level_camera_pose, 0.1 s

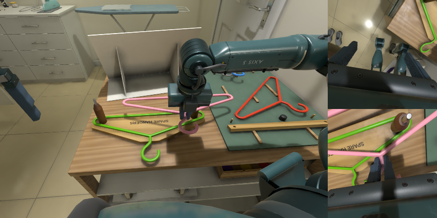R 67 341 335, 1 98 17, 100 -1 2, 9. L -294 193 170, 0 100 0, 91 0 41, 110. Base. Head -24 43. Camera 431, 0 68 73, 100 0 0
R517585334501598517600499502009 L427548293500600500591500541110 B500500500 E500500

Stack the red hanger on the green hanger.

R518574334501596529600499502000 E501500
